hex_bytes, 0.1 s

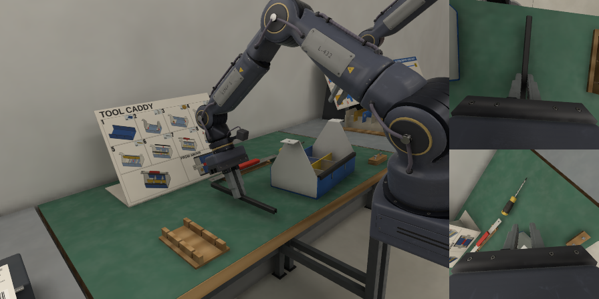R 383 183 1094, -30 87 39, 95 32 3, 22. L 16 366 766, 28 91 -31, -75 0 -66, 11. Base. Camera 1253, -2 30 95, 100 6 0

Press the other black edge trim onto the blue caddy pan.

7FF8047FC800800800CD67EB7E371B8237E9775FFD800800800
